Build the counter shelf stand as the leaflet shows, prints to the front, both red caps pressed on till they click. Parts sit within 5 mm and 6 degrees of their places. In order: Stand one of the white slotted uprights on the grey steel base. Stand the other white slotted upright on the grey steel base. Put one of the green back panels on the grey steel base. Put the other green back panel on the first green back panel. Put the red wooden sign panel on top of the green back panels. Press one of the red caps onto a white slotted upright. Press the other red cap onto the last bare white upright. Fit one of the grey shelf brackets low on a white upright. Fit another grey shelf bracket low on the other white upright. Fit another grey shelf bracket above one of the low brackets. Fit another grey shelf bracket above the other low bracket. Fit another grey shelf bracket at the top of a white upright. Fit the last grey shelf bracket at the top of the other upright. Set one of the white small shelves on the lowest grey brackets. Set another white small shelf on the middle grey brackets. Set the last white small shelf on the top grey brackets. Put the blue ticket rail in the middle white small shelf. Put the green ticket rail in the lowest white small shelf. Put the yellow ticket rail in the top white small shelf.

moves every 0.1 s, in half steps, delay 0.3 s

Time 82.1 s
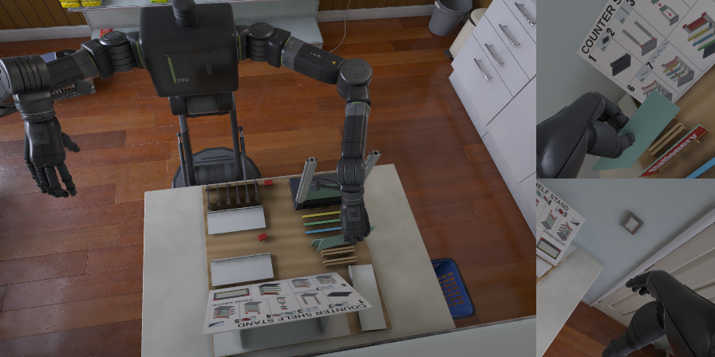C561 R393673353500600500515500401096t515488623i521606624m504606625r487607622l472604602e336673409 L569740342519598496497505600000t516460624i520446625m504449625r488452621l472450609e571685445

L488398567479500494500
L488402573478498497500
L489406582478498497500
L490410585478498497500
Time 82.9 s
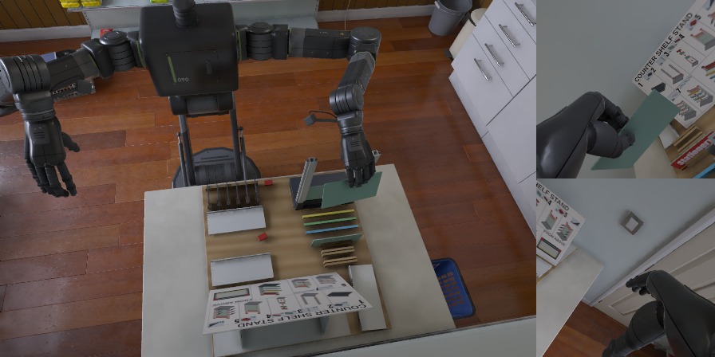C561 R393673353500600500515500401096t515488623i521606624m504606625r487607622l472604602e336673409 L565699370525590465498537593000t515460624i520446625m504449625r488451621l472450609e582682481

L487446576485502499500
L488462567489502499500
L488480554494502500500
L492494539496502499500
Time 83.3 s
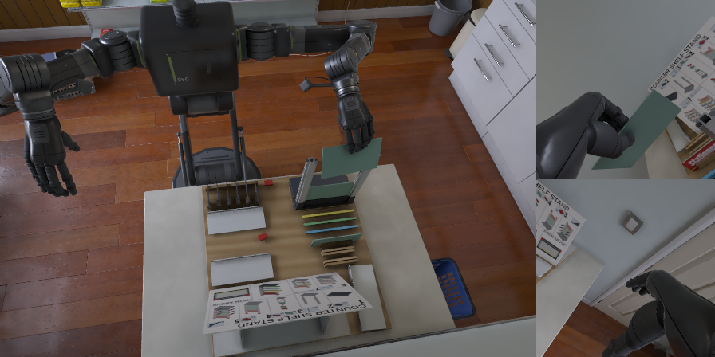C561 R393673353500600500515500401096t515488623i521606624m504606625r487607622l472604602e336673409 L563685387527584453499549587000t515460624i520446625m504449625r488451621l472450609e581686496

L495504523
hold
L499500503
hold
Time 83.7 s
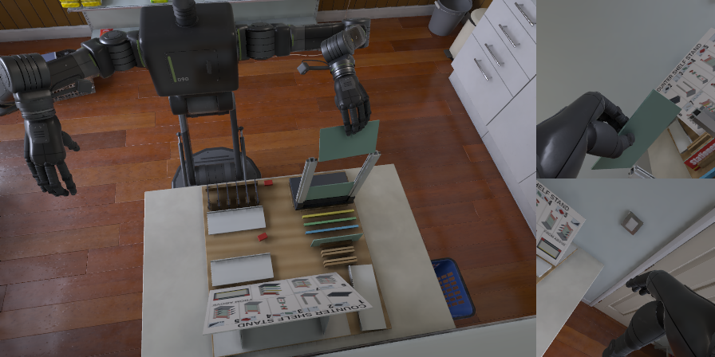C561 R393673354500600500515500401096t515488623i521606624m504606625r487607622l472604602e336673409 L561683396527582450500552585000t515460624i520446625m504449625r488451621l472450609e580690504

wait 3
L499498498
hold
Lt499483493
hold
hold
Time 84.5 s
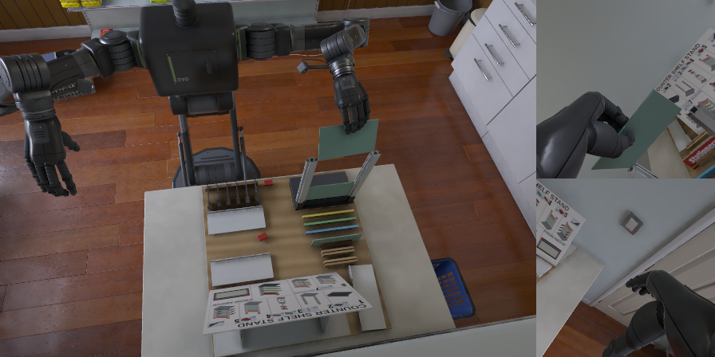C561 R393673354500600500515500401096t515488623i521606624m504606625r487607622l472604602e336673409 L561683396527582450500552585000t515460624i520446625m504449625r488451621l472450609e580690504

L496500501494510494500e496514512
L496502501490518489500
hold
L498498501497506497500
hold
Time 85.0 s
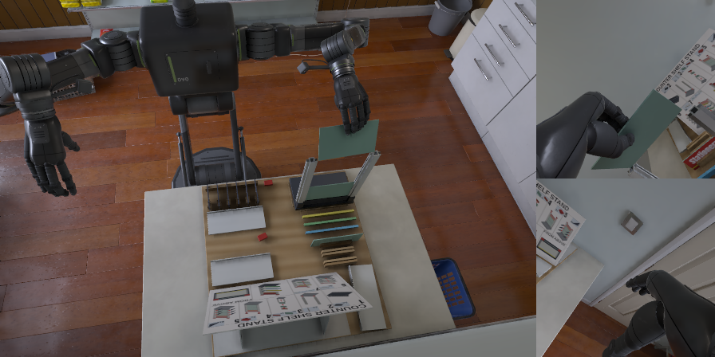C561 R393673353500600500515500401096t515488623i521606624m504606625r487607622l472604602e336674408 L561683395527580447505554584000t515460624i520446625m504449625r488451621l472450609e579692506

hold
hold
hold
L499500503
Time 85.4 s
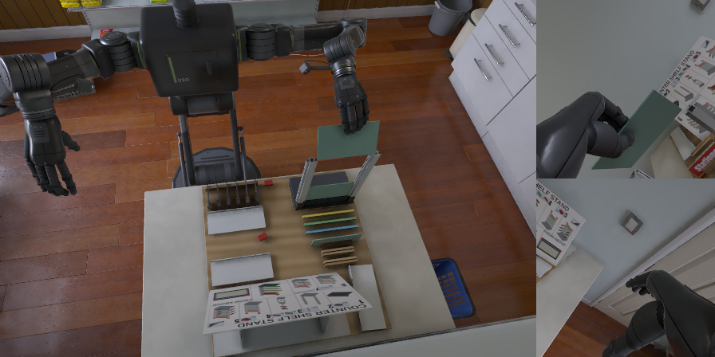C561 R393673354500600500515500401096t515488623i521606624m504606625r487607622l472604602e336674408 L561683396526578444510556582000t515460624i520446625m504449625r488451621l472450609e579693507

L497504505
L497508505
L496508506
L494506506
L493504504
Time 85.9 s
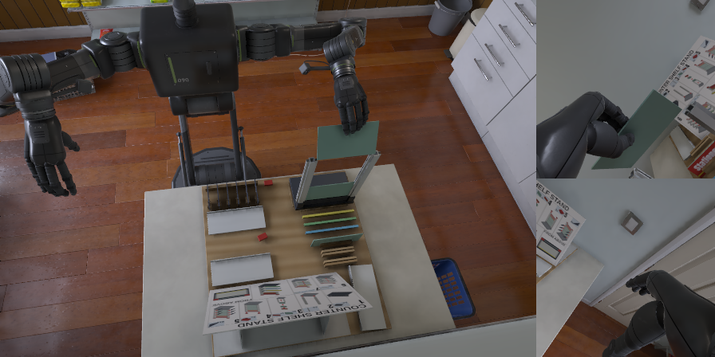C561 R393673354500600500515500401096t515488623i521606624m504606625r487607622l472604602e336674408 L561684396526578444510556582000t515460624i520446625m504449625r488451621l472450609e579693508

L494504502
L496502501
L496500501
L499498496506500500500
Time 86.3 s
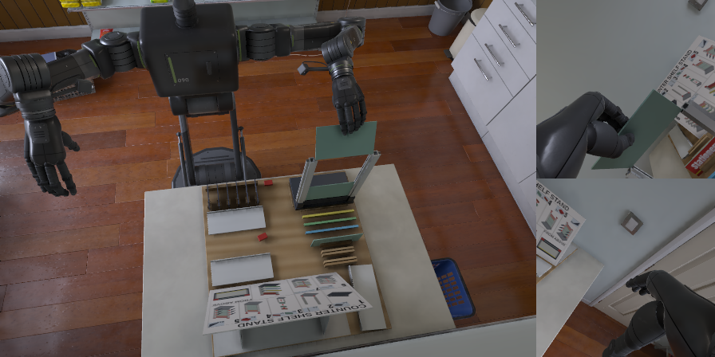C561 R393673354500600500515500401096t515488623i521606624m504606625r487607622l472604602e336674408 L560686397526578444510556582000t515460624i520446625m504449625r488451621l472450609e578694509

L501494491513500502500
L501492485518500504500
L501492485520498504500
L501494485518498503500
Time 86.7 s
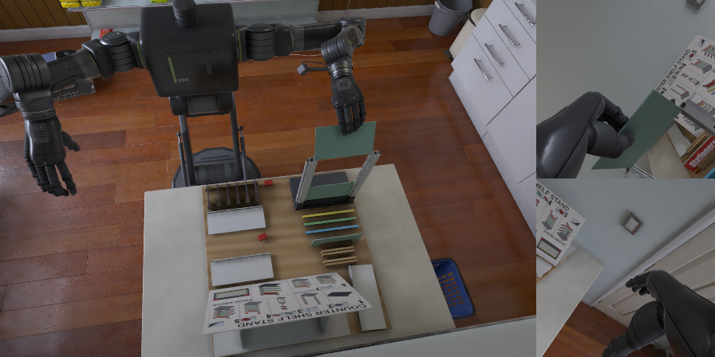C561 R393673354500600500515500401096t515488623i521606624m504606625r487607622l472604602e336674408 L560686397526581447510552585000t515460624i520446625m504449625r488451621l472450609e579693507

L501494485518500503500
L502494487518500503500t498484493i500511495
L500492487518500503500
L500494487518500503500
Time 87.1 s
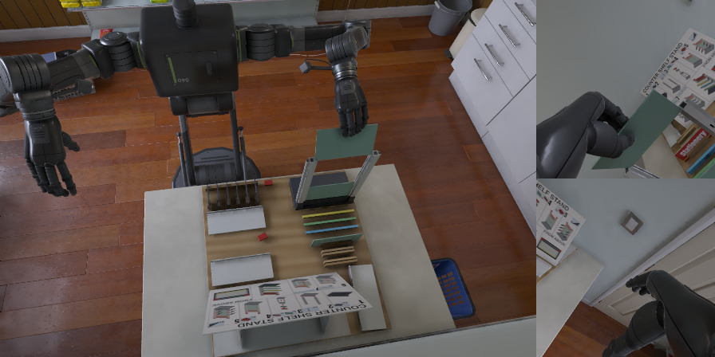C561 R393673353500600500515500401096t515488623i521606624m504606625r487607622l472604602e336674408 L560685394524588458508541591000t515460624i520446625m504449625r488451621l472450609e581688499

L499494485518500503500e503476465
L501496485518500503500e499474466
L501496485518500503500e499474466
L502498487518500503500
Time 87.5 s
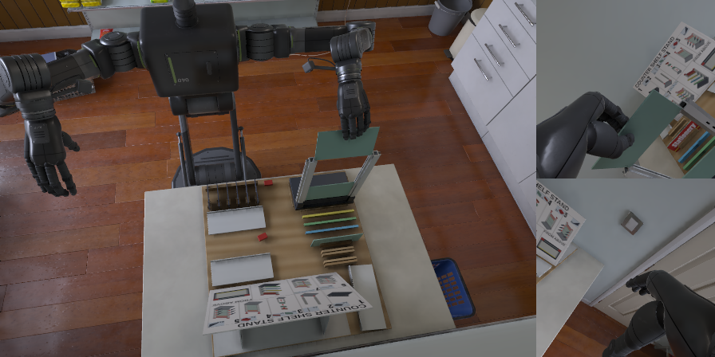C561 R393673353500600500515500401096t515488623i521606624m504606625r487607622l472604602e336673409 L561685392522593470508529595000t514460624i520446625m504449625r488451621l472450609e582684491

L502498487518500503500
L502500487515500501500
L499502485515500501500
L500502487515500501500
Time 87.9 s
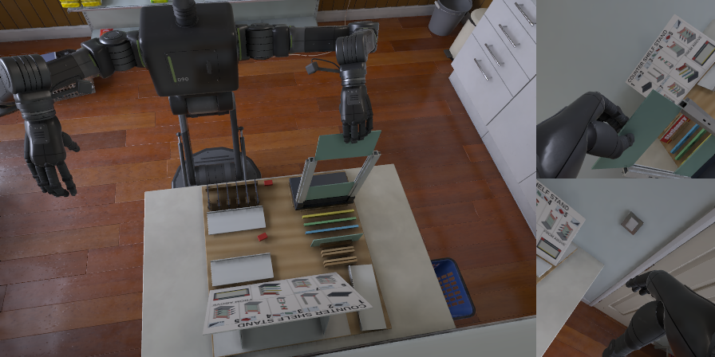C561 R393673353500600500515500401096t515488623i521606624m504606625r487607622l472604602e336673409 L561685389520596482507517598000t514460624i520446625m504449625r488451622l472450609e582679484

L500502487515500501500
L500500494509500501500
L499498498
hold
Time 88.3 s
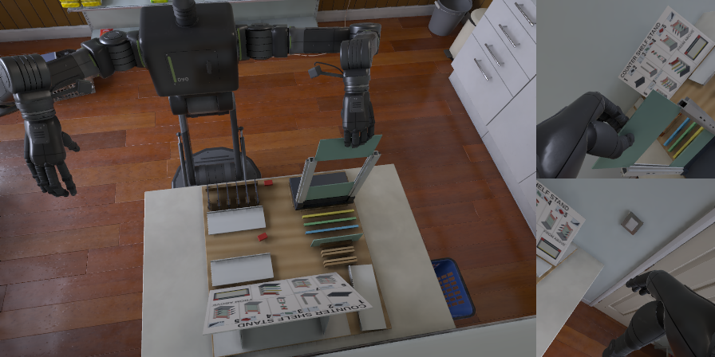C561 R393673353500600500515500401096t515488623i521606624m504606625r487607622l472604602e336673409 L562686387519598492507507600000t514460624i520446625m504449625r488451622l472450609e581676478

hold
hold
hold
L498516501502498499500
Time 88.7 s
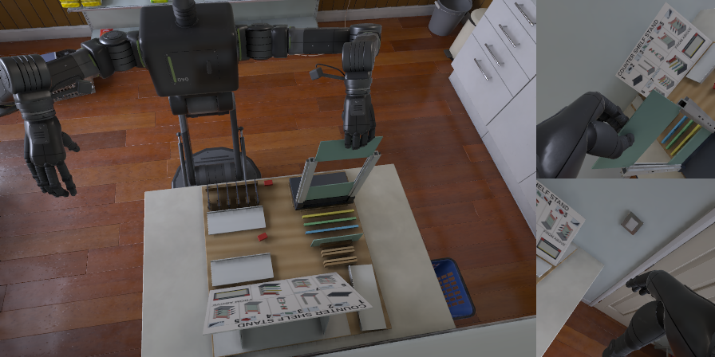C561 R393673353500600500515500401096t515488623i521606624m504606625r487607622l472604602e336673409 L562686386519598494507505600000t514460624i520446625m504449625r488451622l472450609e581676477

L498536501
L499562503502498499500
L499576503
L499588503
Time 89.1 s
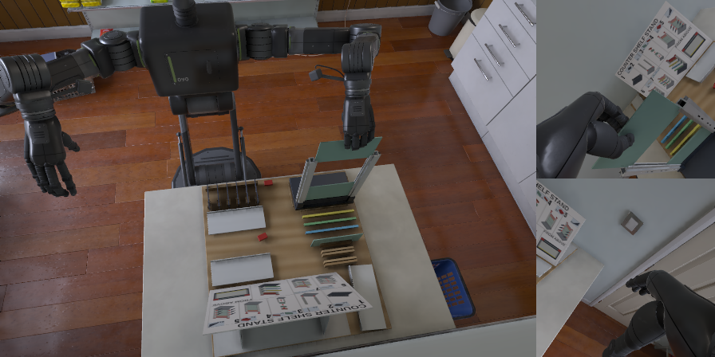C561 R393673353500600500515500401096t515488623i521606624m504606625r487607622l472604602e336673409 L562689386519598495506504600000t514460624i520446625m504449625r488451622l472450609e581677478

L498592501
L498592501
L498584501
L499572503
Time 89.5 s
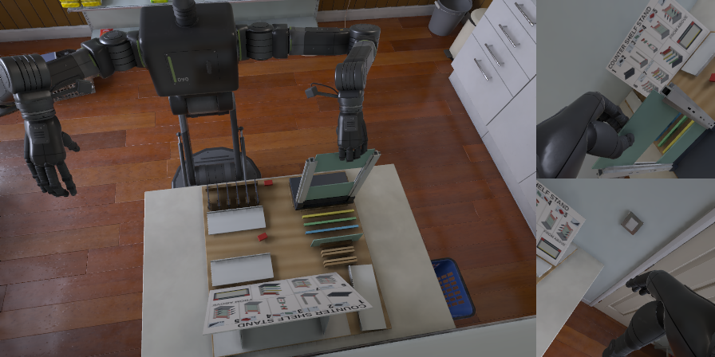C561 R393673353500600500515500401096t515488623i521606624m504606625r487607622l472604602e336673409 L562707387519598495506504600000t514460624i520446625m504449625r488451622l472450609e582682483

L499558503
L498544501
L498530501
L498514501
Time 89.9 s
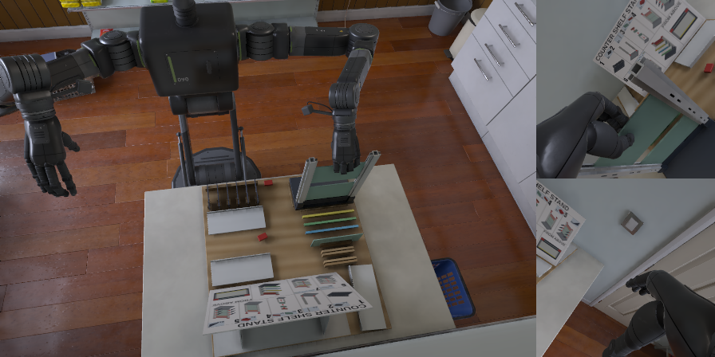C561 R393673353500600500515500401096t515488623i521606624m504606625r487607622l472604602e336673409 L562722387519598495506504600000t514460624i520446625m504449625r488451622l472450609e582685486

hold
hold
hold
Lt499492497i500505498m500502498
